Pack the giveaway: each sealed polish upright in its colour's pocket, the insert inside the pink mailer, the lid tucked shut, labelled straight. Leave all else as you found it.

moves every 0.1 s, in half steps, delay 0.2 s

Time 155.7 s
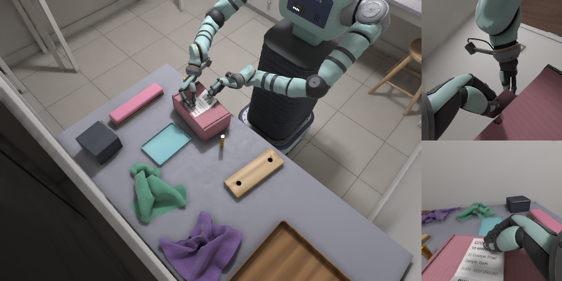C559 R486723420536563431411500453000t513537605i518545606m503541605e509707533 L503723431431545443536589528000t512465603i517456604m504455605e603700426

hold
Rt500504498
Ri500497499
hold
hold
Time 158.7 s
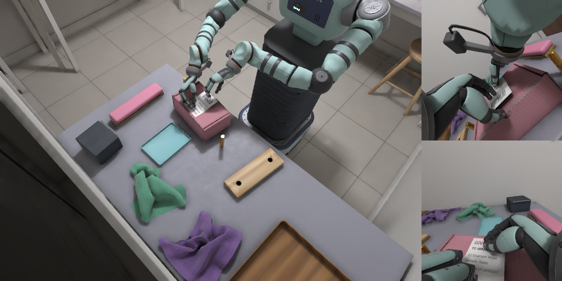C559 R486724420536563431411500454000t513537604i518545605m504540603e509707533 L506720433476594478575533558032t513483604i518439605m504439605e599686420

hold
L500500498
hold
hold
hold
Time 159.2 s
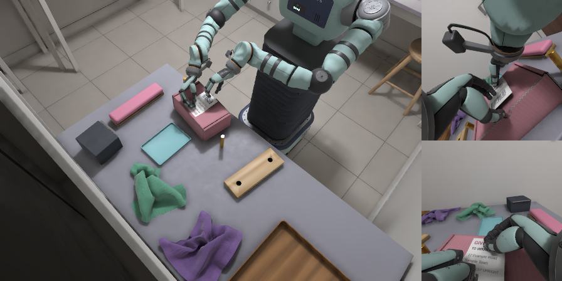C559 R486724420536563431411500454000t513537604i518545605m504540603e509707533 L506721433476594478575533558032t513483604i518439605m504439605e599686420

L522486504
L542474504500500502500
L561468489497500506500e544500463
R504508503 L574464473492500511500e562498453
R504494503 L579468458489500514500e577500447
R509480504 L578470445488500518500e587496449
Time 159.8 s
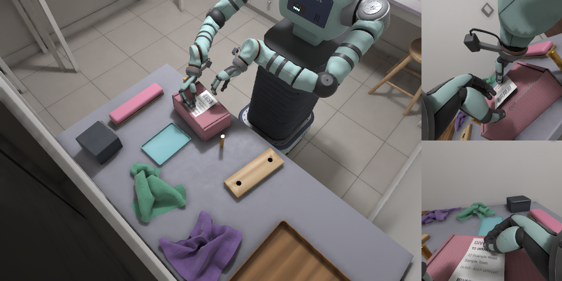C559 R486724420536563431411500453000t513537604i518545605m504540603e509707533 L513716433474594477574535557032t513483604i518439605m504439605e605687415

R525478509 L576472441488500520500e594490453
R540486516 L578470444486502520500e597484459
R544500516 L577472447486502518500e598480466
R536506513 L572474451488500518500e592476475
R519514508 L557480458491500515500
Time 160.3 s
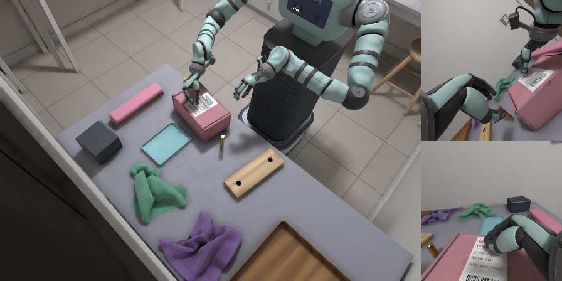C559 R491721422536563431411500454000t513537604i518545605m503542605e510709535 L534708418459585467567553552032t513483604i518439605m504439605e630685402

R506518503 L540486469492500509500
L521492484495500505500
R502504502 L507496495
R503492505
R509480508
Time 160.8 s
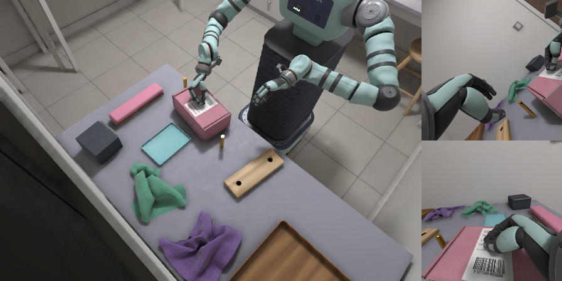C559 R496724423536563431411500454000t513537604i518545605m504541604e512712537 L547703408449577461561564546032t513483604i518439605m504439605e648680398

R521480516
R532490526
R532500526
R526508521
R514514511
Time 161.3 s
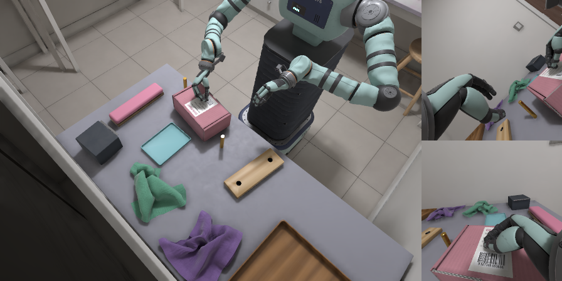C559 R500721427536563431411500454000t513537604i518545605m503542605e513714539 L547703408449576461561564546032t513483604i518439605m504439605e648680398

R506514503
R502510502
R502502502
R501482504
R499462508e484484501
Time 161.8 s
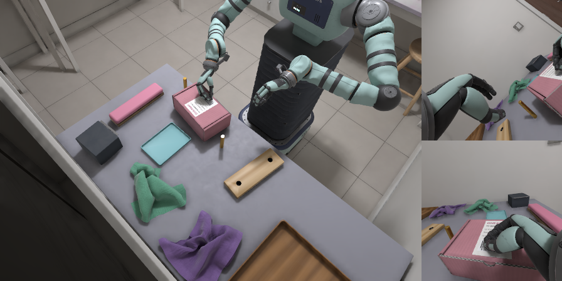C559 R503724429536563431411500454000t513537604i518545605m504542605e516717542 L547703408449576461561564546032t513483604i518439605m504439605e648680398

R490454520t500502499i500499499m500501500
R483456534t500498500i500500499m500503500
R480464541t500491500i500505500m500508500
R480472543t500495500i500501500m500504500
R480476543t500492500i500506500m500507500
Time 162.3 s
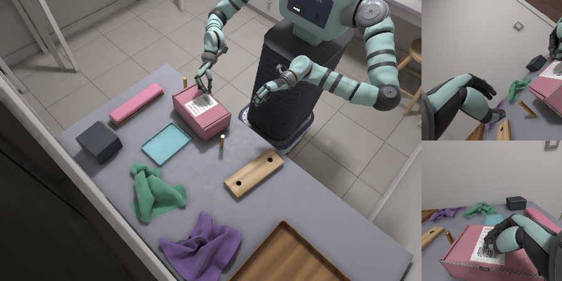C559 R500715434536563431411500454000t513536604i518546605m503544605e510713547 L547704408449576461561564546032t513483604i518439605m504439605e648680398

R480476543t500496500i500503500m500503500
R480474543t500492500i500508500m500508500
R480476543t500497500i500503500m500503500
R478476543t500493500i500506500m500507500
R478474543t500497500i500503500m500503500
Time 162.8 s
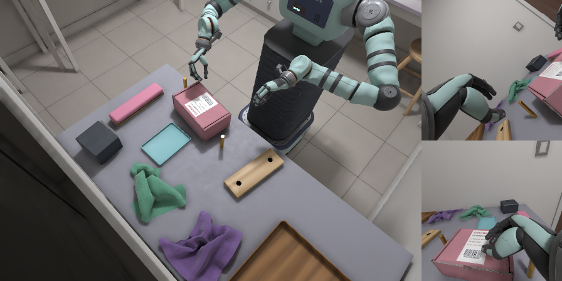C559 R495709445536563431411500454012t513527604i518552605m503552605e507709555 L547704408449576461561564546032t513483604i518439605m504439605e648680398

R480476543t500494500i500506500m500506500
R480476543t500497500i500503500m500503500
R480476543t500494500i500506500m500506500
R480476541t500497500i500503500m500503500
R480476539t500494500i500505500m500505500
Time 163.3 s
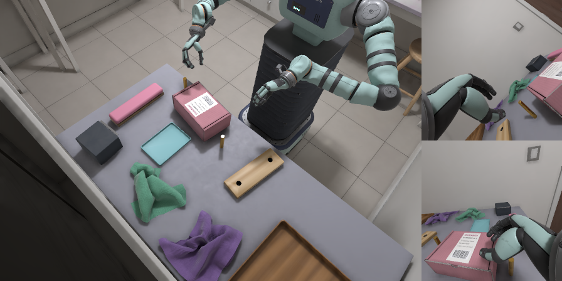C559 R488703457536563431411500454027t512520604i518559605m503559605e504704566 L547703408449576461561564546032t513483604i518439605m504439605e648680398

R483478535
R492486523i500503500
hold
hold
hold
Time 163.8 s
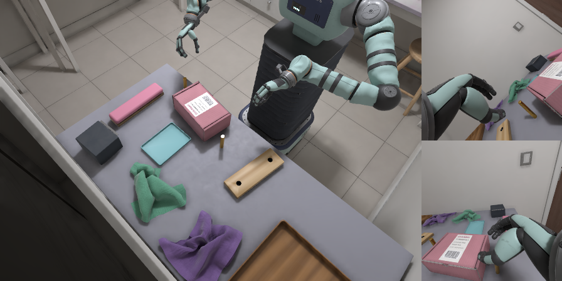C559 R483698466536563431411500454039t512514604i518565605m503565605e502698575 L547703408449576461561564546032t513483604i518439605m504439605e648680398

hold
hold
hold
L504496503
hold
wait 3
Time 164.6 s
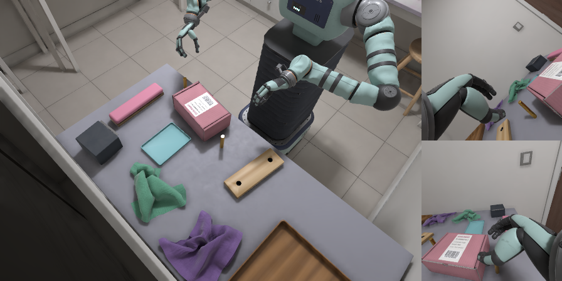C559 R483698466536563431411500454040t512513604i518566605m503565605e502698575 L547703408449576461561564546032t513483604i518439605m504439605e648680398

hold
hold
hold
hold
hold
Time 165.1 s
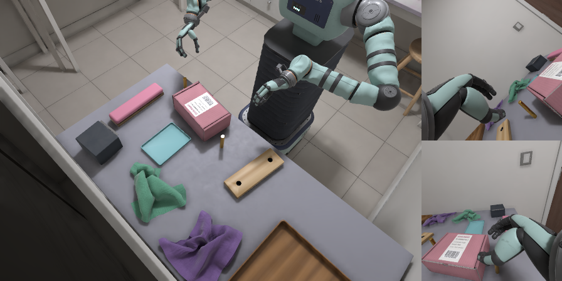C559 R483698466536563431411500454040t512513604i518566605m503565605e502698575 L547703408449576461561564546032t513483604i518439605m504439605e648680398

hold
hold
hold
hold
hold
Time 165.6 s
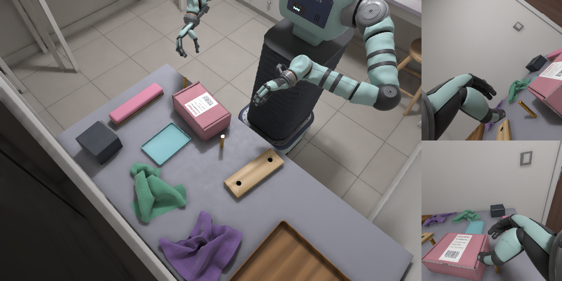C559 R483698466536563431411500454040t512513604i518566605m503565605e502698575 L547703408449576461561564546032t513483604i518439605m504439605e648680398

done
